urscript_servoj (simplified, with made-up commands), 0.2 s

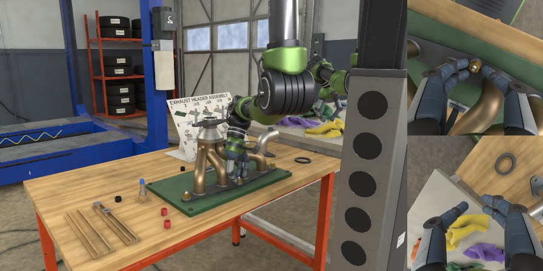R joints 31 -13 115 -41 -105 -91, 288 -430 182, 0 -1 -100, 64 77 0, 23, tips 0 -21 145, 12 19 146, -12 20 147. L joints -30 -19 100 -20 -101 -45, 288 121 53, 5 -20 -98, -26 94 -20, 22, tips 0 20 145, 12 -20 146, -12 -18 146. Torso joints 740. Base. Camera -403 813 453, 76 -60 -25, -62 -78 -1
right: servoj([0.5471, -0.2247, 2.0142, -0.7213, -1.8293, -1.5948])
right: rq_move(208)
right: set_thumb([0.000, -0.021, 0.145])
right: set_index([0.012, 0.019, 0.146])
right: set_middle([-0.012, 0.020, 0.147])
left: servoj([-0.5199, -0.3311, 1.7506, -0.3463, -1.7706, -0.7904])
left: rq_move(211)
left: set_thumb([0.000, 0.020, 0.145])
left: set_index([0.012, -0.020, 0.146])
left: set_middle([-0.012, -0.018, 0.146])
set_torso([0.740])
set_base([0.000, 0.000, 0.0000])

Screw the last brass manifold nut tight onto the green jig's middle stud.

right: set_thumb([0.000, -0.021, 0.144])
right: set_middle([-0.012, 0.021, 0.146])
left: servoj([-0.4700, -0.3141, 1.7424, -0.0866, -1.9180, -0.1971])
left: rq_move(212)
left: set_thumb([0.000, 0.019, 0.145])
left: set_index([0.012, -0.019, 0.146])
left: set_middle([-0.012, -0.020, 0.146])
set_base([0.000, 0.000, -0.0001])
